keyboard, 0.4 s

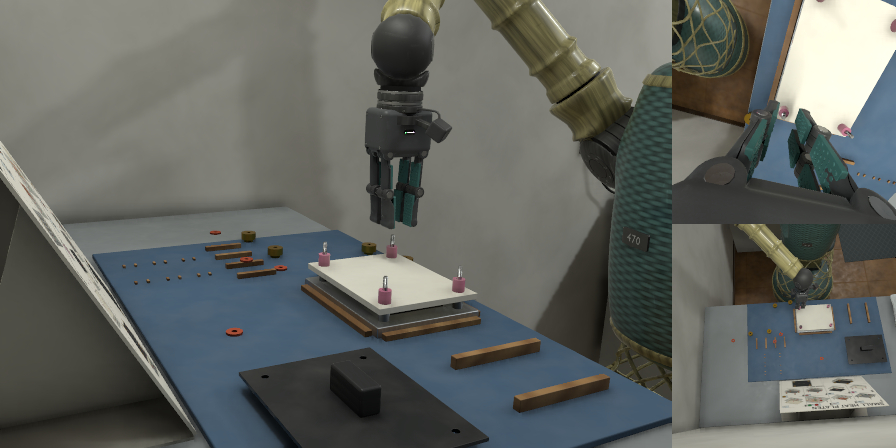R 91 231 996, 0 100 0, -88 0 -47, 24. Base. Camera 342, 1 24 97, 100 -3 0

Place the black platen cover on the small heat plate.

> r13 w1 z26
